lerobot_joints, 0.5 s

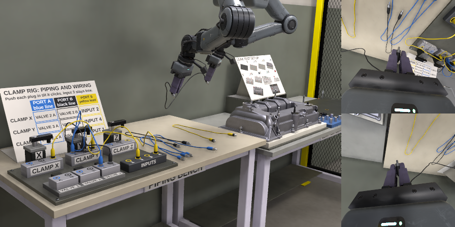R joints -42 40 -31 136 23 -63 21, 207 -207 254, 35 4 -94, -11 99 0, 12. L joints -41 41 -33 135 25 -63 21, 208 206 254, 36 -4 -93, 10 99 0, 12. Torso joints 774. Base. Camera -476 1739 537, 40 -89 -22, -91 -42 2
{"right_j1.pos": -41.7, "right_j2.pos": 39.9, "right_j3.pos": -31.3, "right_j4.pos": 135.5, "right_j5.pos": 23.5, "right_j6.pos": -63.4, "right_j7.pos": 20.6, "right_grip.pos": 13, "left_j1.pos": -40.8, "left_j2.pos": 40.8, "left_j3.pos": -32.7, "left_j4.pos": 135.3, "left_j5.pos": 24.8, "left_j6.pos": -63.0, "left_j7.pos": 21.0, "left_grip.pos": 13, "t1.pos": 773.6, "forward.pos": 0.0, "left.pos": 0.0, "turn_left.pos": 0.0}

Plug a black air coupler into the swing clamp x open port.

{"right_j1.pos": -41.4, "right_j2.pos": 39.8, "right_j3.pos": -31.6, "right_j4.pos": 135.4, "right_j5.pos": 23.8, "right_j6.pos": -63.4, "right_j7.pos": 20.3, "right_grip.pos": 0, "left_j1.pos": -41.0, "left_j2.pos": 40.9, "left_j3.pos": -32.4, "left_j4.pos": 135.4, "left_j5.pos": 24.3, "left_j6.pos": -63.0, "left_j7.pos": 21.4, "left_grip.pos": 0, "t1.pos": 773.6, "forward.pos": -1.1, "left.pos": 14.1, "turn_left.pos": -0.4}
